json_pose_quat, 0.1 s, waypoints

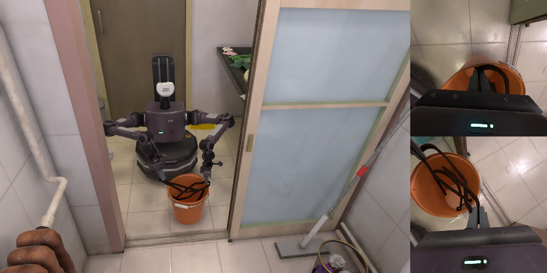R 581 -27 397, 34 34 -88, 86 -48 14, 4. L 526 259 295, 5 -3 -100, 99 -11 5, 4. Camera 1818 22 1556, -82 13 -56, 13 99 4
{"right": {"position": [0.581, -0.027, 0.397], "rotation": [0.061, -0.827, -0.504, -0.241], "gripper": 0.004}, "left": {"position": [0.526, 0.259, 0.295], "rotation": [0.027, 0.745, 0.666, 0.011], "gripper": 0.004}}

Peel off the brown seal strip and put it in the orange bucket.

{"right": {"position": [0.577, -0.022, 0.391], "rotation": [0.048, -0.845, -0.486, -0.219], "gripper": 0.000}, "left": {"position": [0.522, 0.255, 0.294], "rotation": [0.016, 0.737, 0.676, 0.006], "gripper": 0.000}}
